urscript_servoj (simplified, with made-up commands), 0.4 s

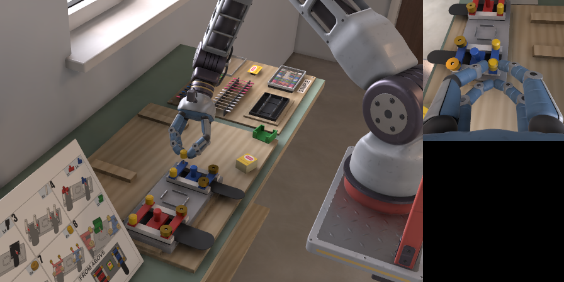R joints 26 57 100 43 61 -67, 731 -63 71, -11 72 -68, 99 12 -2, 12, tips 18 -15 146, 18 14 146, -18 6 144, -18 -7 144. Torso joints 462. Camera 245 1003 899, 30 -77 -56, -91 -40 6
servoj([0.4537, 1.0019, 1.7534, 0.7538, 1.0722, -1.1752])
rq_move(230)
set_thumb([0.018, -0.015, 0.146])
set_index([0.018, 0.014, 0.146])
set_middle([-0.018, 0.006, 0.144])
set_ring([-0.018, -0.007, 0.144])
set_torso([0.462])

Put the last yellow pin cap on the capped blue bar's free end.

servoj([0.4526, 1.0060, 1.7544, 0.7573, 1.0644, -1.1908])
rq_move(254)
set_thumb([0.018, -0.005, 0.142])
set_index([0.018, 0.001, 0.141])
set_middle([-0.018, 0.002, 0.142])
set_ring([-0.018, -0.002, 0.142])
